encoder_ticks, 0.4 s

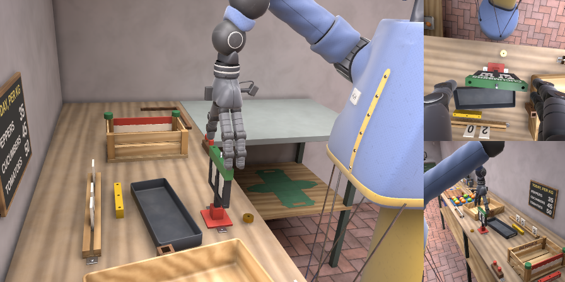R joints 124 9 -105 114 -68 27 93, 573 131 217, -1 -1 -100, -24 97 -1, 152, tips 0 -90 177, 15 89 178, -15 89 178. Torso joints 647. Base. Camera 681 945 560, -9 -92 -38, -100 8 6
3457,2146,858,3351,1275,2357,3105,152,0,-90,177,15,89,178,-15,89,178,647,0,0,2048

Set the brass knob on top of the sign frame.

3490,2168,911,3461,1312,2284,3118,120,0,-73,177,15,67,178,-15,67,178,647,0,0,2048
